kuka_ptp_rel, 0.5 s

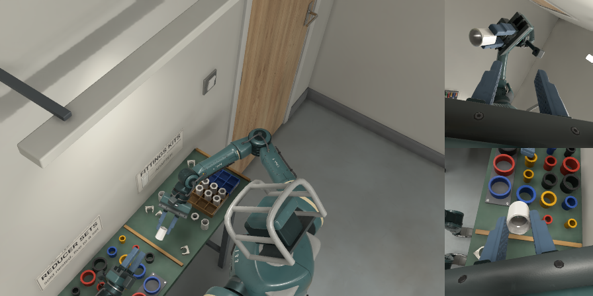R joints 89 37 -96 105 -70 43 125, 437 16 184, 0 71 -71, 93 27 27, 29. L joints 44 54 -69 85 6 71 161, 443 150 199, -1 -94 34, 19 33 92, 45. Torso joints 476. Base. Camera -111 683 1764, 29 -55 -78, -83 -55 8

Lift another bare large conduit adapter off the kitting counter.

R: PTP_REL {A1 -12.20, A2 -2.12, A3 10.57, A4 -2.20, A5 9.07, A6 -10.57, A7 -12.83}
R: GRIP(24.2)
